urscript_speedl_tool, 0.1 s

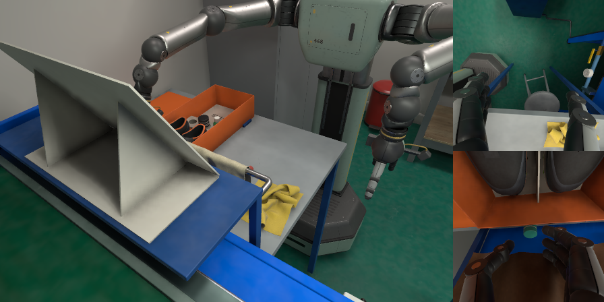R -337 582 796, -30 88 -37, 80 2 -60, 46, tips 0 -33 145, 23 31 146, 0 31 147, -23 32 147. L 398 616 642, -1 100 1, -59 0 -81, 126, tips 0 76 145, 23 -74 147, 0 -74 147, -23 -74 147. Base. Camera 711, -3 61 79, 100 5 0

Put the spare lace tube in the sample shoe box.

speedl(in_tool([-0.004, 0.001, 0.023, 0.00, 0.00, 0.00]), a=5) # right
rq_move(162) # right
set_thumb([0.000, 0.000, 0.000]) # right
set_index([0.000, 0.000, 0.000]) # right
set_middle([0.000, 0.000, 0.000]) # right
set_ring([0.000, 0.000, 0.000]) # right
speedl(in_tool([0.000, 0.000, 0.000, 0.00, 0.00, 0.00]), a=5) # left
rq_move(0) # left
set_thumb([0.000, 0.000, 0.000]) # left
set_index([0.000, 0.000, 0.000]) # left
set_middle([0.000, 0.000, 0.000]) # left
set_ring([0.000, 0.000, 0.000]) # left
set_base([0.000, 0.000, 0.00])
